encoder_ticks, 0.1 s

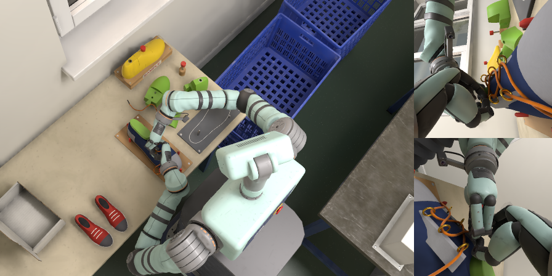R joints 45 30 -40 101 107 -74 -46, 427 19 898, 20 37 -91, -40 88 26, 0, tips 15 29 90, 15 47 92, 5 37 62. L joints 22 26 -61 123 -25 -68 34, 419 14 891, 85 16 -50, -40 82 -42, 0, tips 15 -31 91, 16 -42 92, 6 -37 57. Torso joints 253. Base. Camera 39 414 2436, 15 -34 -93, -74 -66 12
2561,2395,1592,3194,3260,1201,1524,0,15,29,90,15,47,92,5,37,62,2296,2343,1357,3450,1766,1274,2440,0,15,-31,91,16,-42,92,6,-37,57,253,0,0,2048

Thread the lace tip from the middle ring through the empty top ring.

2561,2394,1591,3194,3260,1201,1524,0,15,33,90,16,43,92,5,37,62,2296,2344,1358,3450,1766,1275,2441,0,15,-35,89,17,-37,89,6,-37,57,253,0,0,2048
